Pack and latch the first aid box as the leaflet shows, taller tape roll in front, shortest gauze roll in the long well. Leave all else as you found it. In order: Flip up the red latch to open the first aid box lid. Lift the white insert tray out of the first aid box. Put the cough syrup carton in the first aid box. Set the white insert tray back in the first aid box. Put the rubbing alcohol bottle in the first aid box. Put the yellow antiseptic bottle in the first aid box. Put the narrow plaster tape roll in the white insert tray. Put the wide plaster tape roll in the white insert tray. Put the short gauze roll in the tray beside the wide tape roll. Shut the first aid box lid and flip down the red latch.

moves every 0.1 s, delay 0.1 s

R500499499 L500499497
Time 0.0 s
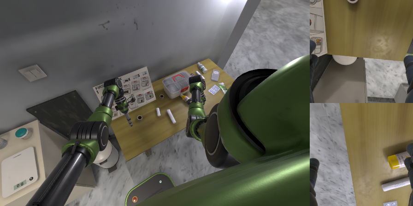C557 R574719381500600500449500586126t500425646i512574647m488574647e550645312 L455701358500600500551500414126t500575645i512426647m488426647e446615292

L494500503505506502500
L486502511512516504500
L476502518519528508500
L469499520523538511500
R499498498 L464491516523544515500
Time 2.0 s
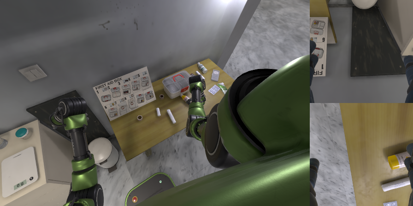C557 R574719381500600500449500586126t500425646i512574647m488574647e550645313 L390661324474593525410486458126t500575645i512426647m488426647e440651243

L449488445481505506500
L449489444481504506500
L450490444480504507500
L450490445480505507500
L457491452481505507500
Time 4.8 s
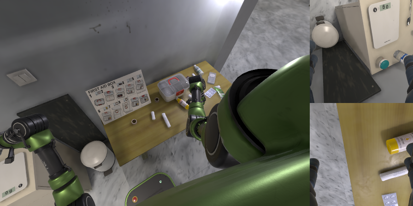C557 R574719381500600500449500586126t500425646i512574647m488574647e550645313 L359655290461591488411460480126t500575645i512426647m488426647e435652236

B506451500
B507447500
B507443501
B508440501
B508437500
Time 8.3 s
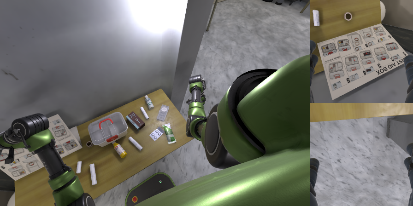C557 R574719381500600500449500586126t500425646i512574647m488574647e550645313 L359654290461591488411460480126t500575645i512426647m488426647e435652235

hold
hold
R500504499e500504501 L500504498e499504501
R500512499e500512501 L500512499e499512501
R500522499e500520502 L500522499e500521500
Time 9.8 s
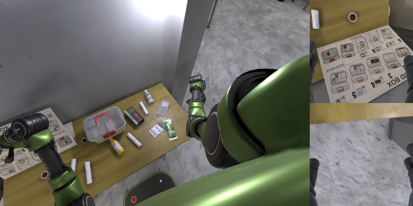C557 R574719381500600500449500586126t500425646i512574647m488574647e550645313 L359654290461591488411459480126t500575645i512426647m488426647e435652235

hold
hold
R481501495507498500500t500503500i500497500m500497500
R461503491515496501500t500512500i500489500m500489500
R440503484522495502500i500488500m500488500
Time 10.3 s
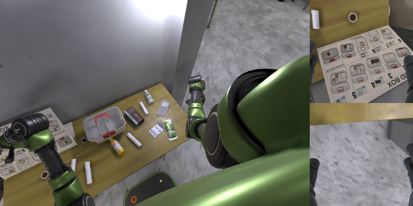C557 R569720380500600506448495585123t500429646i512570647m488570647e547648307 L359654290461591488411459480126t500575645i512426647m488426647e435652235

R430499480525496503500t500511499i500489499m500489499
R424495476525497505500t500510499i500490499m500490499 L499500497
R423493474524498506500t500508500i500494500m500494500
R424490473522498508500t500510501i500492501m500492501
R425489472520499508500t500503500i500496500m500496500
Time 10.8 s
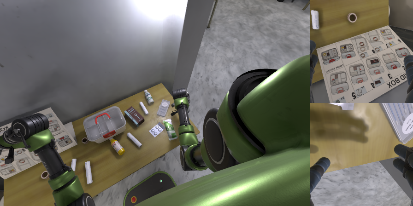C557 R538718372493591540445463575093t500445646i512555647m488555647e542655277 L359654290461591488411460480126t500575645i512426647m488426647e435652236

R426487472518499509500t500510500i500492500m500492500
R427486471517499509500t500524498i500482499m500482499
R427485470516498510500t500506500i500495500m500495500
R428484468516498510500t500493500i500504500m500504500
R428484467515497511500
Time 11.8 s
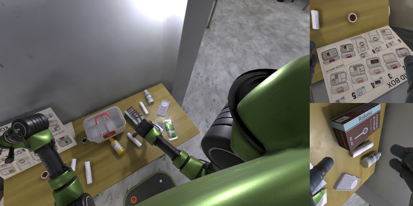C557 R475705346469558575460420545085t500448646i512550647m488550647e556654262 L359654290461591488411460480126t500575645i512426647m488426647e435652236

R433491455511497515500
R435492453510497516500
R437493451509496515500
R441494451508496514500
R451495457506496511500
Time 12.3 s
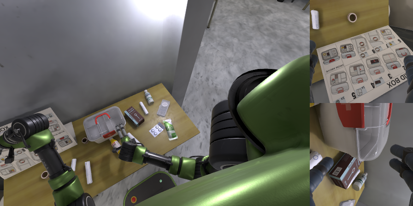C557 R447701327456538581478408531085t500448646i512550647m488550647e552655269 L359654290461591488411460480126t500575645i512426647m488426647e435652236

R463496467505497509500
R479498480
hold
hold
hold
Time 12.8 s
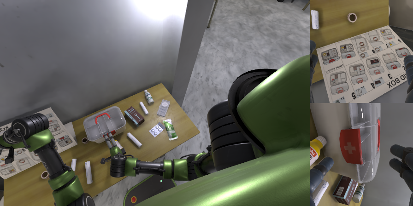C557 R438700318452531582484405526085t500448646i512550647m488550647e547655271 L359654290461591488411460480126t500575645i512426647m488426647e435652236

hold
hold
R497505506
R493511512
R490516519500501500500
R488517521
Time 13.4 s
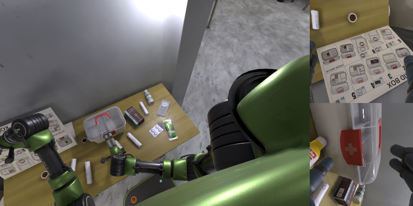C557 R436702321451531582484405526085t500448646i512550647m488550647e545655271 L359654290461591488411460480126t500575645i512426647m488426647e435652236

R489513520500502500500
R490508518
R492503516
R493501515
R494500512
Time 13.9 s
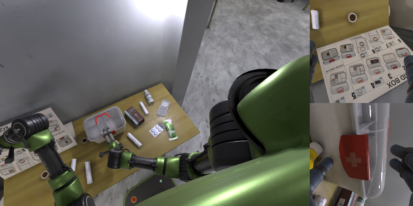C557 R431707329453531583485405527085t500448646i512550647m488550647e538655272 L359654290461591488411460480126t500575645i512426647m488426647e435652236

R495500509
hold
hold
hold
hold
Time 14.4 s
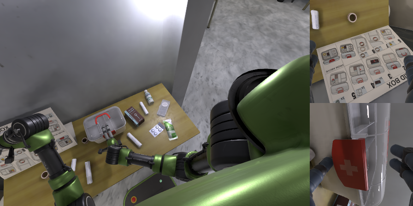C557 R430707332453531583485405527085t500448646i512550647m488550647e536655273 L359654290461591488411460480126t500575645i512426647m488426647e435652236

hold
hold
R502499499
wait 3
Rt500504500i500496500m500496500
Rt500511500i500488500m500488500
Rt500511500
Rt500501500i500499500m500499500
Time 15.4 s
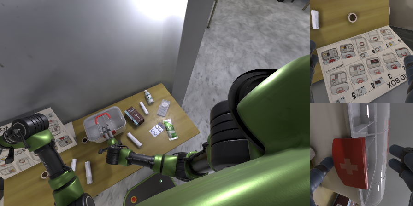C557 R430707332453531583485405527073t500454646i512545647m488545647e536655273 L359654290461591488411460480126t500575645i512426647m488426647e435652236

Rt500502500i500498500m500498500
Rt500506500i500495500m500495500
Rt500508500
Rt500509499i500492499m500492499
R501499500499500500500i500491499m500491499
R502498499497500499500
R502497497494500497500
R503496496491500495500
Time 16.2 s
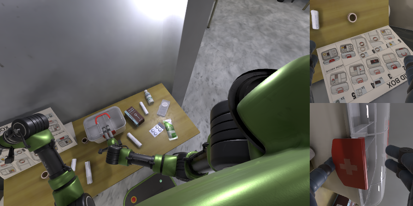C557 R430707332453532582484405528070t500456645i512543646m488543646e536655273 L359654290461591488411460480126t500575645i512426647m488426647e435652236

R503496495488500494500
R503496495487500493500
R503496495487500493500
R502496496489500494500
R502497497492500495500
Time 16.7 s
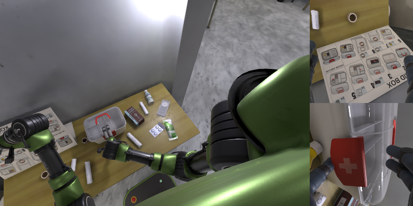C557 R431706330456549576476413542073t500455645i512545646m488545646e534655274 L359654290461591488411460480126t500575645i512426647m488426647e435652236

R501497498495500497500
hold
hold
hold
R503497496501500501500t500508500i500493500m500493500
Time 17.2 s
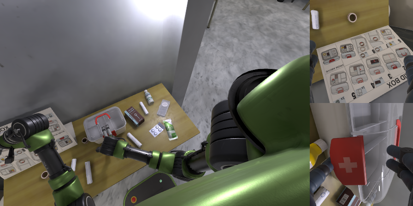C557 R431705329458554573473416547074t500454645i512545646m488545646e533655274 L359654290461591488411460480126t500575645i512426647m488426647e435652236

R506495492502500501500t500503500i500498500m500497500
R508492487505500503500t500499500i500501500m500501500
R508489486508501504500t500497500i500503500m500503500
R508489487513501507500
R507489489517501509500m500502500
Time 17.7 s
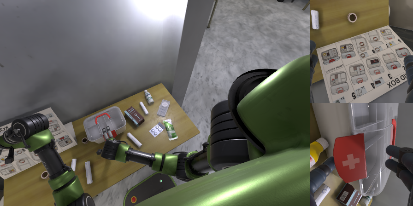C557 R434702326457548576476412542075t500454645i512546646m488546646e539655272 L359654290461591488411460480126t500575645i512426647m488426647e435652236

R506494492518500510500t500499500
R504498494515499509500
R502501496510499506500
R501500498
hold
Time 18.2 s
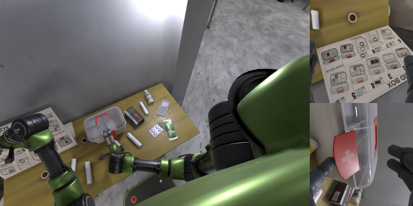C557 R435700323452525584487403522077t500452645i512547646m488547646e544655271 L359654290461591488411460480126t500575645i512426647m488426647e435652236

hold
R502506497503500502500t500505500i500495500m500495500
R503514496506500504500t500512500i500488500m500488500
R505520494510500506500t500512500i500488500m500488500
R505521495511500507500t500512500i500488500m500488500
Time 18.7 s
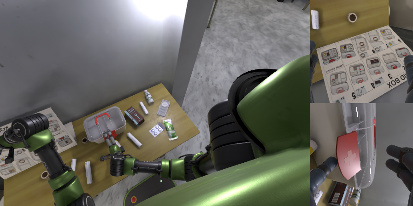C557 R435703322452520585490402517064t500459645i512540646m488540646e545655271 L359654290461591488411460480126t500575645i512426647m488426647e435652236

R504516495511500507500t500512500i500488500m500488500
R502510496510499506500t500512500i500488500m500488500
R501504497t500512500i500488500m500488500
Rt500512500i500488500m500488500
Rt500505500i500495500m500495500
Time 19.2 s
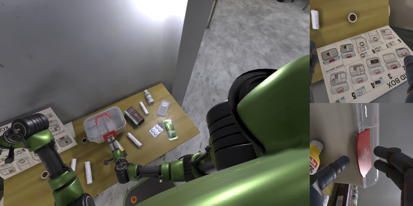C557 R436708321450504587498400503029t500477645i512523647m488523647e544656271 L359654290461591488411460480126t500575645i512426647m488426647e435652236

Rt500504499i500497499m500497499
Rt500503500i500497500m500497500
Rt500504500i500495500m500495500
Ri500496501m500496501
Rt500501500i500499500m500499500
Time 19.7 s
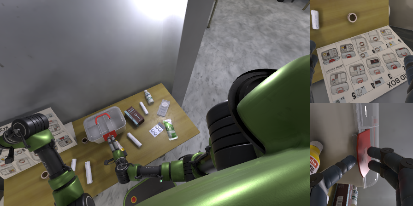C557 R436708321450504587498400503014t500484645i512516647m488515647e544656271 L359654290461591488411460480126t500575645i512426647m488426647e435652236

Rt500501500i500499500m500498500
Rt500505500i500495500m500495500
hold
Ri500495500m500495500
Rt500505500i500494500m500494500
Rt500505500i500494500m500494500
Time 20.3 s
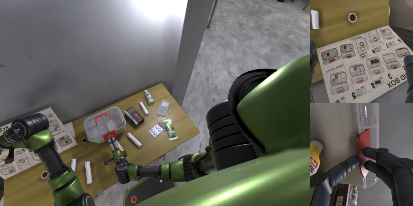C557 R436708321450504587498400503004t500489646i512510647m488510647e544656271 L359654290461591488411460480126t500575645i512426647m488426647e435652236

Rt500501500i500499500m500499500
Rt500503498i500497498m500497498
Rt500507496i500495497m500494497
Rt500509495i500493496m500492496
Rt500508496
Rt500508497i500493497
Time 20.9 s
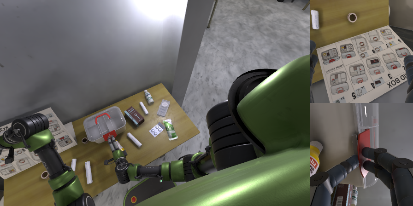C557 R436708321450503587498400503001t500491645i512509646m488509647e544655271 L359655290461591488411460480126t500575645i512426647m488426647e435652236

R501498499
R501492499499500499500
R500482500497501498500
R498468503495501497500
R496457506493501496500
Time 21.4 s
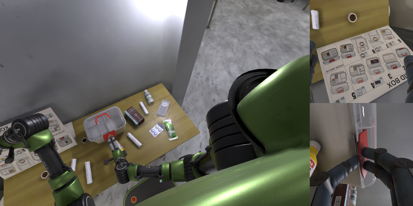C557 R436704321451506587497400505000t500492645i512509646m488509647e545655271 L359654290461591488411460480126t500575645i512426647m488426647e435652236

R494449510491500495500
R492446514490500494500
R489446519490500494500
R487448523490500494500
R484451527490500495500
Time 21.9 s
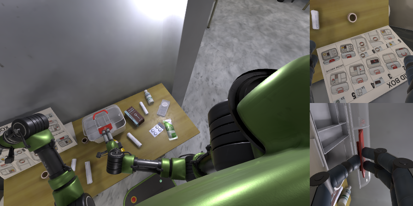C557 R433684327452522585489402519000t500492645i512509646m488509647e542656272 L359654290461591488411460480126t500575645i512426647m488426647e435652236

R482454531490500495500
R480458535490501494500
R479462538490501494500
R477467541489500494500
R475472544489500494500
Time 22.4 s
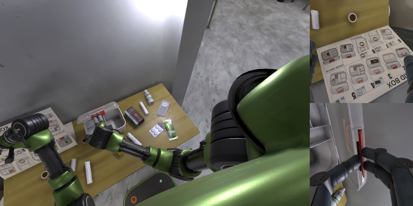C557 R425666341455539580481408534000t500492645i512509646m488508646e523653278 L359654290461591488411460480126t500575645i512426647m488426647e435652236

R474477546489500494500
R475483545490500494500
R477488543491500495500
R479492539491500495500
R482495534492500496500
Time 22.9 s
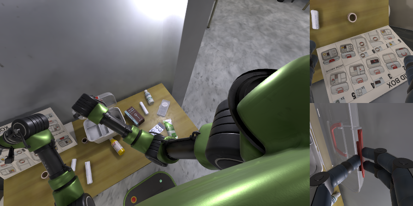C557 R414659360459555573473416547000t500492645i512508646m488508646e503644292 L359655290461591488411460480126t500575645i512426647m488426647e436652235

R485498528494500496500
R489500523495500497500
R491501517496500498500
R494500513497500499500
R496500508
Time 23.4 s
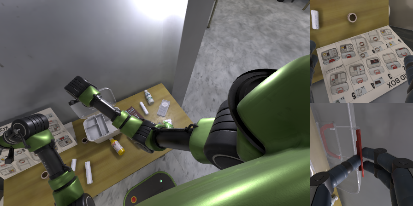C557 R408659371462563568469422555000t500492645i512508646m488508646e494636301 L359655290461591488411460480126t500575645i512426647m488426647e436652235

hold
hold
hold
R502499500500500500500t500505498i500495498m500494498 Lt500497500i500503500m500503500
Rt500502499i500498499m500498499 Lt500489500i500511500m500511500
Rt500499500i500501500m500501500 Lt500488500i500512500m500512500
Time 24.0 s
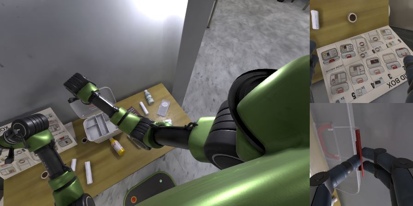C557 R407659373462564567468423555000t500492645i512508646m488508646e493635302 L359654290461591488411460480124t500571646i512430647m488430647e436652235

Rt500498500i500502500m500502500 Lt500489500i500511500m500511500
Rt500497500i500503500m500503500 Lt500489500i500511500m500511500
Rt500496500i500504500m500504500 Lt500489500i500511500m500511500
R501500499t500490500i500509500m500510500 Lt500489500i500511500m500511500
Lt500489500i500511500m500511500
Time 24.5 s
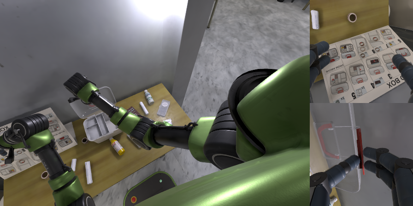C557 R407659373462564567468423555009t500487645i512513646m488513647e493635302 L359654290461591488411460480088t500553646i512448647m488448647e436652235

Rt500493500i500507500 Lt500489500i500511500m500511500
Lt500495500i500505500m500505500
Rt500498501 Lt500493500i500506500m500506500
Lt500499500i500501500m500501500
hold
Lt500485497i500512498m500512498
Lt500499500i500501500m500501500
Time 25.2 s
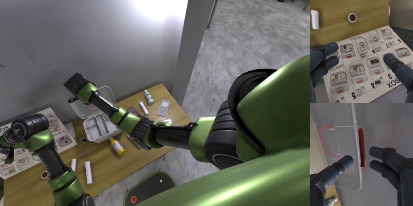C557 R407659373462564567468423555024t500479646i512520646m488520647e493635302 L359654290461591488411460480068t500543646i512458647m488458647e436652235

Lt500491499i500508499m500508499
Lt500505501i500497501m500497501
Li500498500m500498500
hold
hold
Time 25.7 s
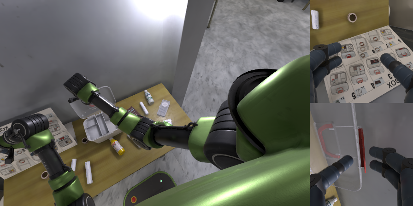C557 R407659373462564567468423555024t500479646i512520646m488520647e493635302 L359654290461591488411460480061t500539646i512461647m488461647e436652235

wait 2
L502500500
L513506507503499499500
R502498499 L528514517507498497500
R503494496 L545522527511497495500
R506489492 L555527534513497494500
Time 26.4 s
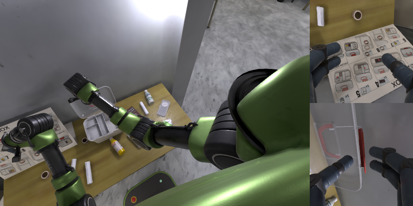C557 R407659373462564567468423555024t500479646i512520646m488520647e493635302 L366659294464593493410464476062t500540646i512461646m488461646e438653235

R511485487498502503500 L561530536514496493500
R517485484495506507500 L564532537515496493500
R527497486487513513500 L564532537515495493500
R537514491479521516500 L565532538515495493500
R546533499472528514500 L565532538515495493500
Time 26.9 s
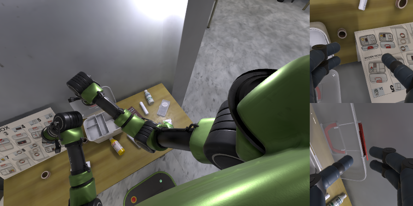C557 R415656367463567564485428568024t500479646i512520646m488520647e500640300 L393672311473596511409478464062t500540646i512461646m488461646e444654233

R550545505468531509500 L565532538514496492500
R551552511467533504500 L564532537513495492500
R551555514468533499500 L563530535512494492500
R551555517469534496500 L555525529510493493500
R552555518470534495500 L543519522507494494500
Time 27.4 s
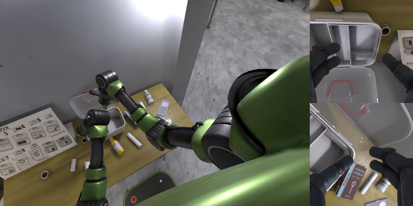C557 R436679371484590540529466589024t500479646i512520646m488520647e510643304 L420686327481594527411495454062t500540646i512461646m488461646e447653235

R553553517470534496500 L526510513504496496500
R554550515471534497500 L513505506
R548541511476530497500 L504501501501499499500
R538531508482524498500
R523518504489514499500
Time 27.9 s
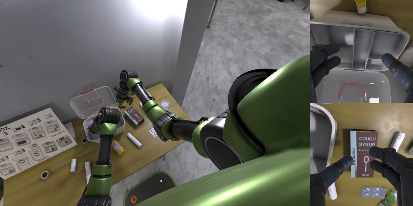C557 R458699376500600505568497573024t500479646i512520646m488520647e516641313 L426689330483594530413500450062t500540646i512461646m488461646e448653237

R511508501495507500500
hold
hold
L500499499
hold
hold
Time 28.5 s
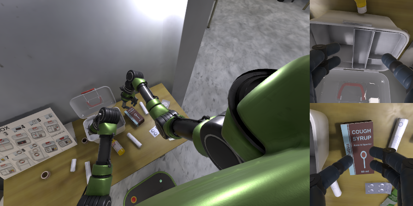C557 R461701377500600500572500569024t500479646i512520646m488520647e517641314 L426689330483594530413500450062t500540646i512461646m488461646e448653237

R499499499
L500498500
hold
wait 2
L496505507
L491510515500501500500
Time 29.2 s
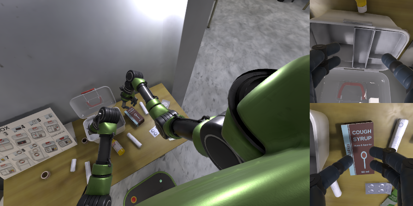C557 R460701377500600500572500569024t500479646i512520646m488520647e517641314 L426689331483594530413500450062t500540646i512461646m488461646e448653238

L485516523
L482520527
L482522526501501500500
L484524523
L489525514
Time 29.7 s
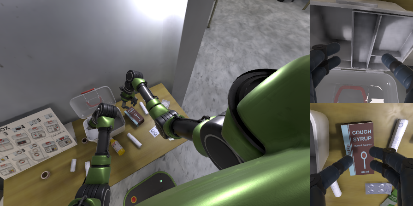C557 R460701377500600500572500569024t500479646i512520646m488520647e517641314 L419698342483594530412500452062t500540646i512461646m488461646e447650247

R500499498 L494525507
L498524502
L500521500
L500516499
L500511499
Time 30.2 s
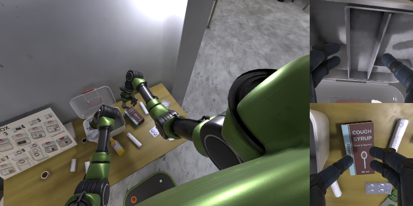C557 R460701377500600500572500569024t500479646i512520646m488520647e517641314 L418708344483594530412500452062t500540646i512461646m488461646e446649249

L500506499
L500502499
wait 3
Lt500496500i500504500m500504500
Lt500488500i500512500m500512500
Lt500488500i500512500m500512500
